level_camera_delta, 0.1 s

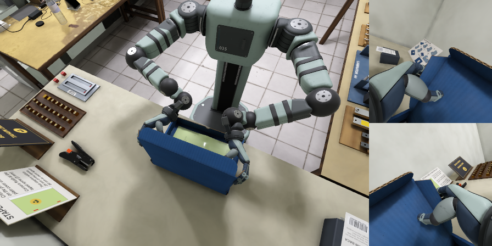R -159 586 246, -12 18 -98, -99 -2 12, 42, tips 13 14 105, 17 68 105, 3 68 105, -11 69 102. L 99 589 134, -61 18 -77, -78 1 62, 41, tips 12 -14 105, 18 -67 106, 3 -68 106, -11 -69 102. Base. Camera 1606, -6 87 48, 100 6 0

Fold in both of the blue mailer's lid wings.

R506500498500498499485t500500500i500493500m501494499r500493499 L494499502500502500484t500499500i500508499m500505499r500506499 B500500500
